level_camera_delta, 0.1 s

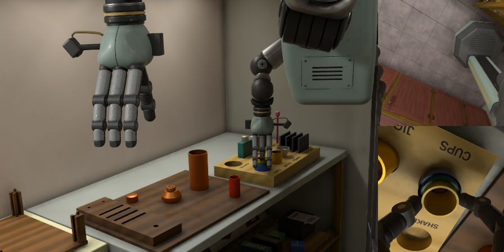R 227 515 1601, -1 100 -2, -16 -2 -99, 39, tips 0 -30 145, 23 77 145, 0 27 146, -23 82 145. L -92 167 717, 0 100 0, 24 0 97, 126, tips 0 76 145, 23 -74 147, 0 -74 147, -23 -74 147. Base. Camera 599, -1 24 97, 100 5 0

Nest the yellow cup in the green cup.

R500500500500500500501t500499500i500500500m500501500r500501499 L500500500 B500500500
